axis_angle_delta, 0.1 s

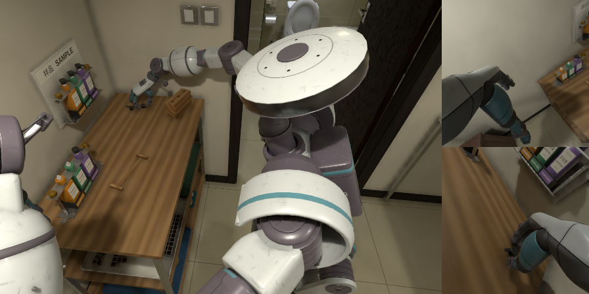R 841 -661 844, 15 -10 -98, 81 59 7, 37, tips 21 29 153, 34 87 154, 10 87 155. L 608 307 1306, 0 0 -100, -100 0 0, 119, tips 22 14 152, 30 -130 154, 6 -130 154. Base. Camera 157 497 1761, 14 -70 -70, -98 -20 1

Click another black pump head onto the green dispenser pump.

right position: 0.1 0.0 -0.4; rotation: -0.41 -0.84 -0.34 0.2; gripper: 3.8; thumb: 0.0 0.0 0.0
left position: 0.0 0.0 0.0
base: 0.0 0.0 0.0
